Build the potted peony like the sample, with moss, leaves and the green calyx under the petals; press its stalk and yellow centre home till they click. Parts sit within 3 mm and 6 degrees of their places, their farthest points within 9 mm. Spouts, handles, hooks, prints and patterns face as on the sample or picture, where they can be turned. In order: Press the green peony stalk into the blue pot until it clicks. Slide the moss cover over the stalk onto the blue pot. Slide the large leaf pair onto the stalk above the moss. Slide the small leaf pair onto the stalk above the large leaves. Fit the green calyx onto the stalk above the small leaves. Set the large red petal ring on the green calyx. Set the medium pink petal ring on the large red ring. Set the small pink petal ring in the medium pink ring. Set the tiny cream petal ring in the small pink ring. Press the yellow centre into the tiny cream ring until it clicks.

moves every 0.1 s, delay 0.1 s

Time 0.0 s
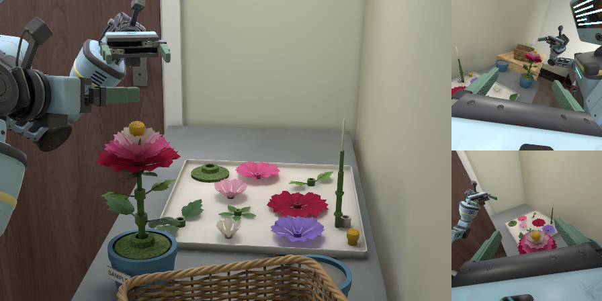C521 R456566491555521581583490446110e418611394 L454577591525507403403497475110e389631642

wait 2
L502501500
L505502499500500502500
L508503498499499503500e505502498
L510505497499499504500e507504496
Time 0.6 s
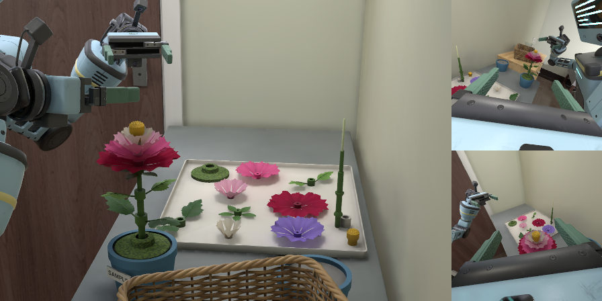C521 R456566491555521581583490446110e418611394 L455578591525507403403495475110e389630642

L513507497499499505500e508503496
L517508496499499506500e510502497
L519509494499498507500e512503496
L522510492499498508500e513503495
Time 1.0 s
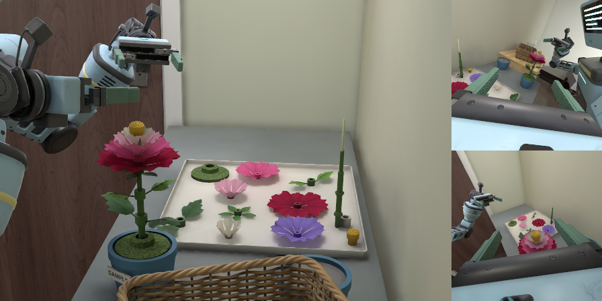C521 R456566491555521581583490446110e418611394 L462581589525508404404487474110e393631641

L524512491499498509500e515503494
L526514489499498510500e516503493
L527516486500498510500e517502493
L529517484501497511500e519501492
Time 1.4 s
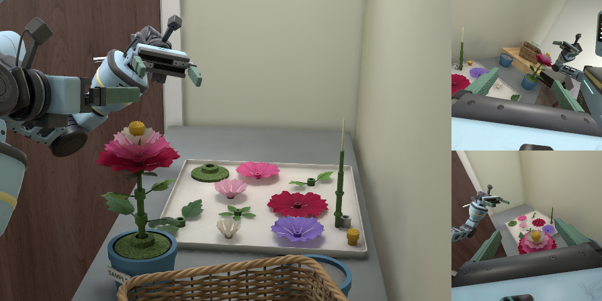C521 R456566491555521581583490446110e418611394 L472586584527510404408473472110e400633638

L530518482501497512500e521500491
L530518479502497512500e522498491
L531520477503497512500e522497491
L531521475504497512500e523496490
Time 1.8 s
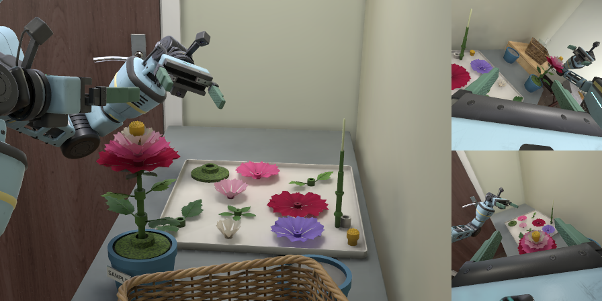C521 R456566491555521581583490445110e418611394 L485594575528518406415458467110e409633634

L530522474505497512500e524495490
L529523473507496511500e524493490
L528524473508495511500
L528523473509495510500
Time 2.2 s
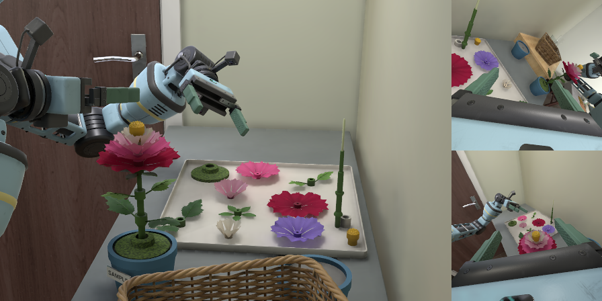C521 R456566491555521581583490446110e418611394 L498603564528531409425447459110e419630630

L527523474509495509500e523488489
L526524475510494509500e522486490
L524524478512493508500e522485490
L524522481513493506500e521484490
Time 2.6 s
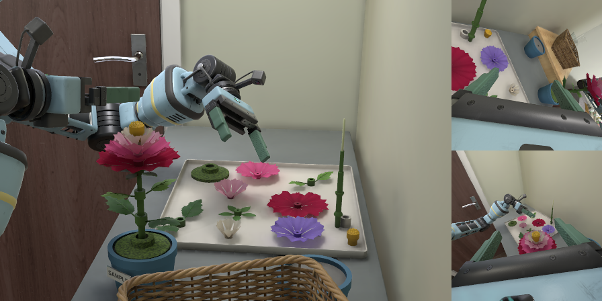C521 R456566491555521581583490445110e418611394 L510614552529548417437444446110e430625625

L523520484513493504500e520483490
L522519488513492503500e518482491
L522518491513492502500e517482491
L522516495513492501500e515481492
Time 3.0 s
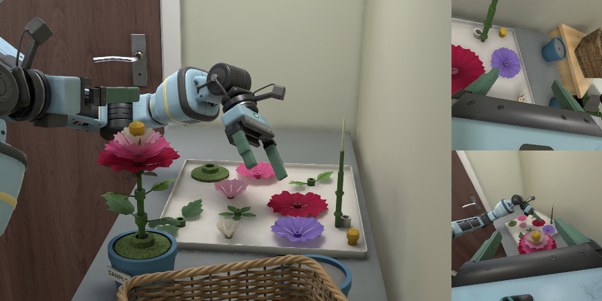C521 R456566491555521581583490446110e418611394 L520623546534565432447453429110e439618620

L521514498513491500500e514481492
L520511502512491499500e512481493
L520508505512492498500e511482493
L519506507512492497500e510482494
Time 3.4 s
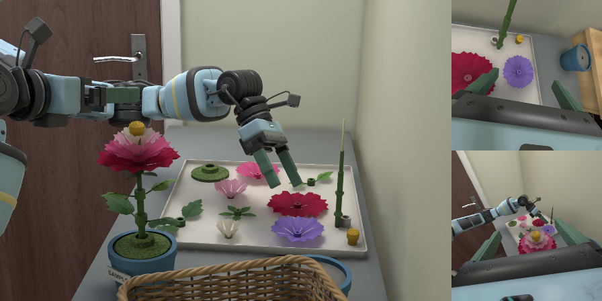C521 R456566491555521581583490446110e418611394 L529628545542576450457468416110e445610617

L518504508511492497500e509483494
L517501510510493496500e507484495
L516500511509493496500e506485496
L514499511508494496500e505485497
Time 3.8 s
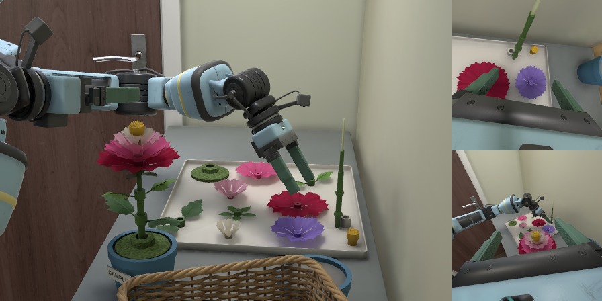C521 R456566491555521581583490446110e418611394 L537630549551580468466484407110e449602614

L513498511507495496500e504488497
L511497510506495496500e504489497
L508498508505496497500
L507497507504497498500
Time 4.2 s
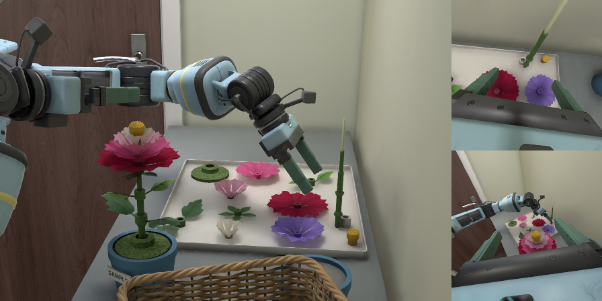C521 R456566491555521581583490446110e418611394 L543629554558579480473496404110e451597613

L505498505503498499500
L503499502502499499500
L501499500
hold
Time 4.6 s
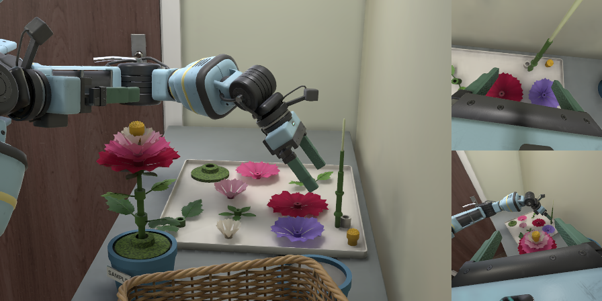C521 R456566491555521581583490446110e418611394 L544628555559579485475500403110e451596612

L500500500
hold
L500500500500500500460
L504501497500500500460
L508502493500500500460
L512504490500500499460e507497487
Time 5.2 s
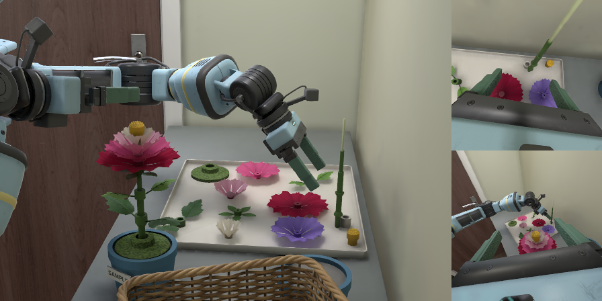C521 R455566491555521581583490446110e418611394 L545628555560579485475500403091e452596611

L516504489500500499460
L518504490500500500470
L519504491
L517503495500500499500
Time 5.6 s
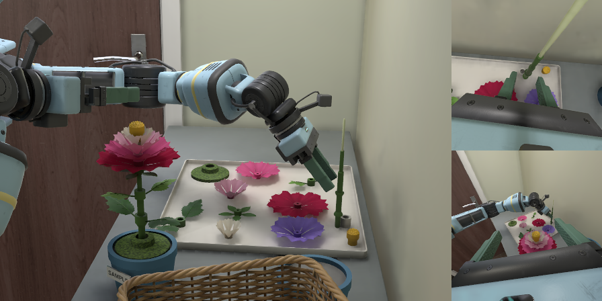C521 R455566491555521581583490446110e418611394 L552630551560579485475500403034e455595603

L513502497
L508501498
hold
hold
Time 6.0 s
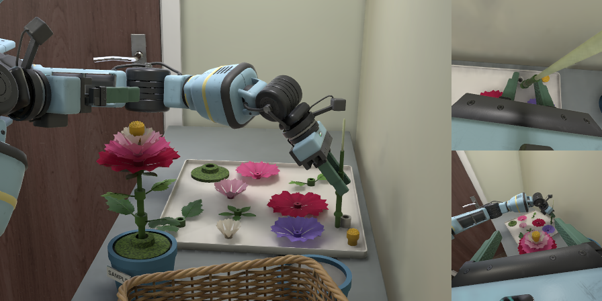C521 R456566491555521581583490446110e418611394 L557631549560578484475500403033e458595597

L500500501500500500476
hold
hold
hold
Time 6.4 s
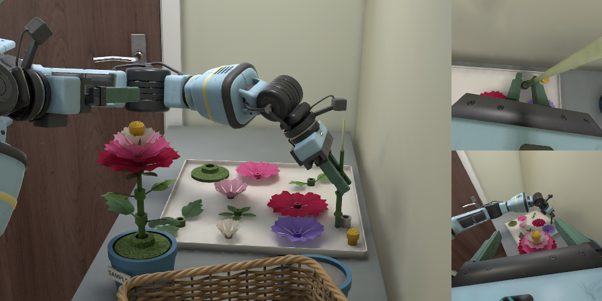C521 R456566491555521581583490446110e418611394 L558631549560578484475500403014e458595597

hold
hold
L500491500
L500480499500501500500
L499467497499503500500
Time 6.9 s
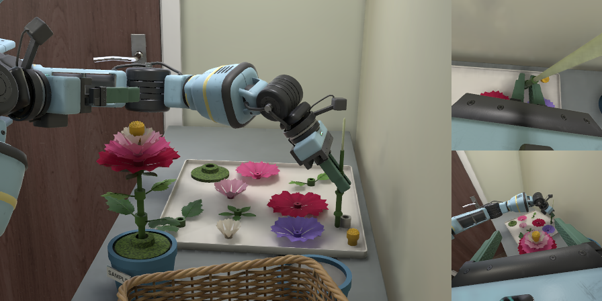C521 R456566491555521581583490446110e418611394 L558630549560578484475500403010e458594597

L498459494500505500500
L495456482500510500500
L490462467500514500500
L487474456500516500500
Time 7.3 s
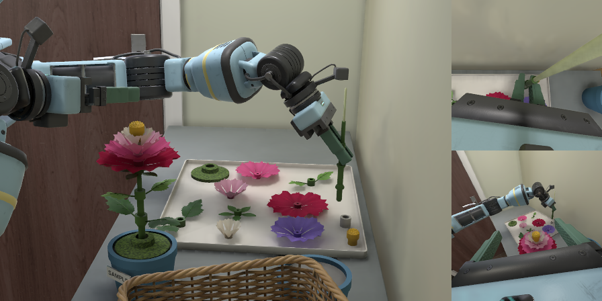C521 R456566491555521581583490446110e418611394 L556613545559578479466500406010e459587595

L485485449500518500500
L485494446500518500500
L484497446500518500500
L484499446500518500500
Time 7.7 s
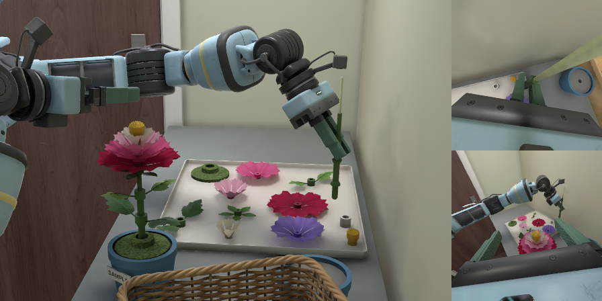C521 R456566491555521581583490446110e418611394 L550605524552578465443500418010e461584586

L484499446500517500500
L484499445500515500500
L483499445500512500500
L484499446499507500500
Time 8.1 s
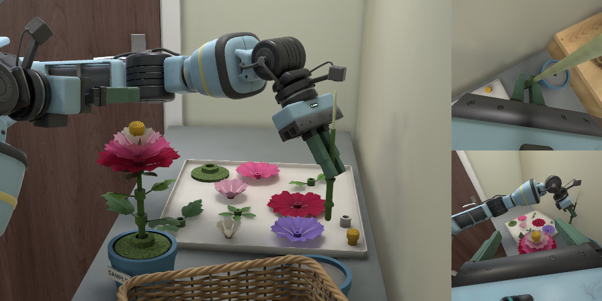C521 R456566491555521581583490446110e418611394 L543605501541578453424500434010e462583573

L485500448
L486503452
L488507458
L492511473
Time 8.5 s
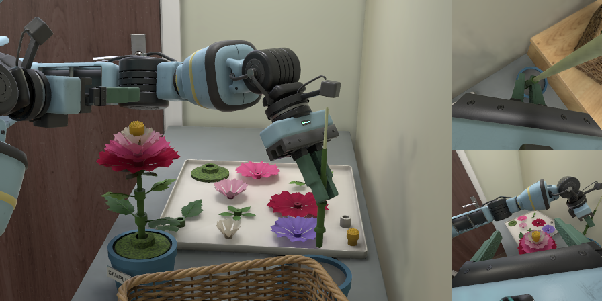C521 R456566491555521581583490446110e418611394 L536605478538578450420500439010e460581557

L496513487
L499510497500500500500
hold
hold
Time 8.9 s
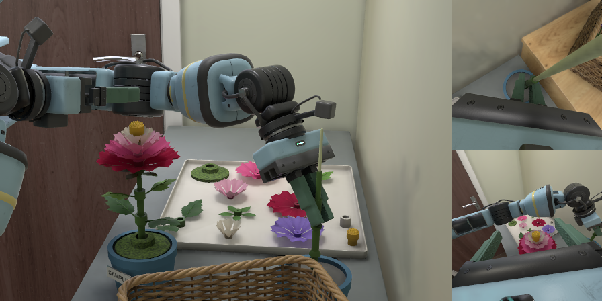C521 R456566491555521581583490446110e418611394 L534610470538578450421500439010e459583551

L500500500
L501502501
L501504502
L501505502
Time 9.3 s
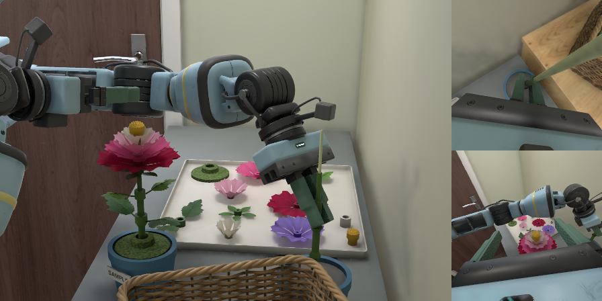C521 R456566491555521581583490446110e418611394 L534611470538578450420500439010e459583551

L500505501
L500506500
L500506500
L500505500
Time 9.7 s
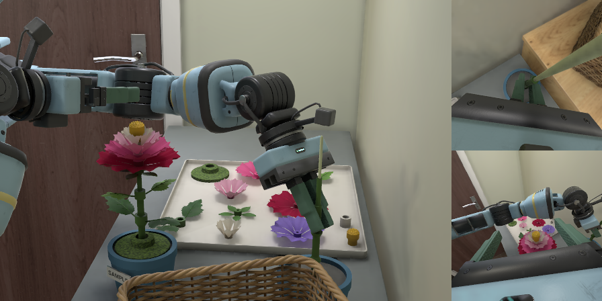C521 R456566491555521581583490446110e418611394 L534613471538578450421500439010e459585552

L500505500
L500505500
L500505501501500500500
L500505501
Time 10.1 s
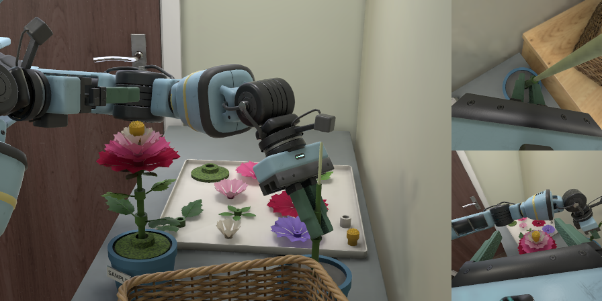C521 R456566491555521581583490446110e418611394 L534615471538578450420500439010e459586552

L500506501
L500506501
L500505500
L501505500
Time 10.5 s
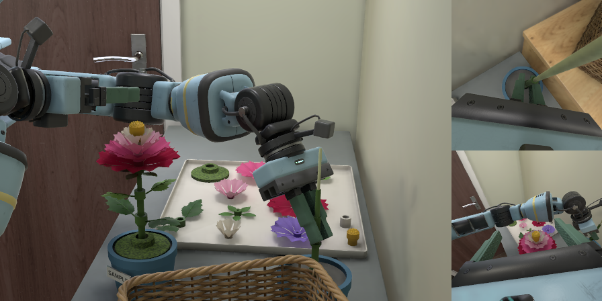C521 R456566491555521581583490446110e418611394 L534617471538578451420500439010e459587552

L500505500
L500506501
L500506500
L501505501
